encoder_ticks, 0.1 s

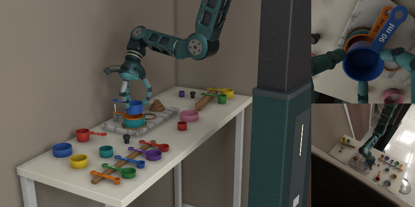R joints -2 11 88 40 -101 92, 432 83 115, 0 0 -100, 14 -99 0, 63, tips 0 -39 152, 34 20 152, -35 20 152. Torso joints 833. Base. Camera -588 1151 590, 62 -72 -31, -77 -64 -3
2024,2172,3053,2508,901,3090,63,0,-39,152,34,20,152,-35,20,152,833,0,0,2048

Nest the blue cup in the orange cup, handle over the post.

2023,2169,3044,2510,913,3081,48,0,-31,151,24,14,149,-24,14,149,833,0,0,2048
